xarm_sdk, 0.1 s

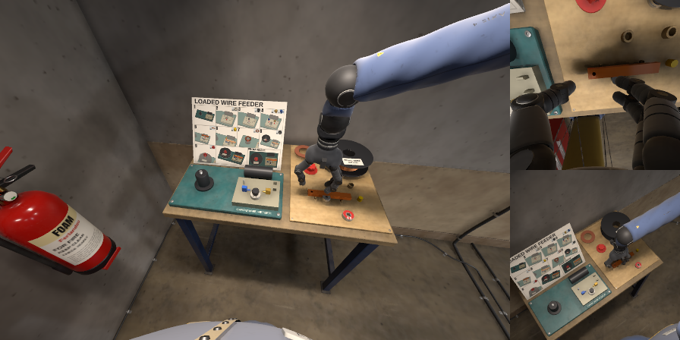R 617 -145 87, -1 -3 -100, -15 -99 3, 67, tips 0 -46 177, 15 44 178, -15 44 178. Camera 136 8 613, 70 11 -71, 15 -99 0
arm.set_servo_cartesian([617.4, -144.5, 87.4, 178.3, 0.1, -8.4])
arm.set_gripper_position(375)
arm.move_thumb(0.0, -45.6, 176.6)
arm.move_index(15.2, 44.0, 178.2)
arm.move_middle(-15.2, 44.1, 178.2)

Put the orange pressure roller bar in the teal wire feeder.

arm.set_servo_cartesian([624.0, -184.6, 81.6, 179.4, 0.2, -3.3])
arm.set_gripper_position(437)
arm.move_thumb(0.0, -53.1, 176.7)
arm.move_index(15.2, 51.9, 178.2)
arm.move_middle(-15.2, 52.1, 178.3)
